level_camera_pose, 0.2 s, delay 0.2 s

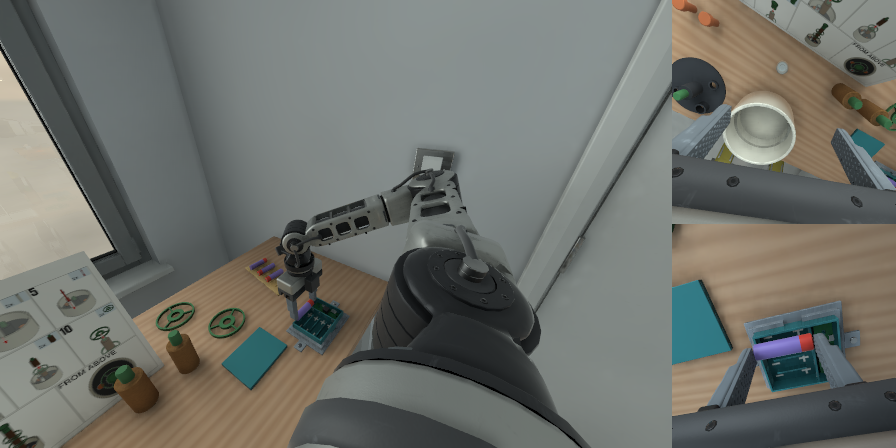R -84 465 416, 0 100 0, 55 0 84, 64. L -421 271 79, 0 100 0, 26 0 97, 110. Base. Camera 1333, 0 48 88, 100 0 0
R479616354500600500555500584064 L395568270500600500526500597110 B500500500

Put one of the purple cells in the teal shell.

R479617353500600500554500584052
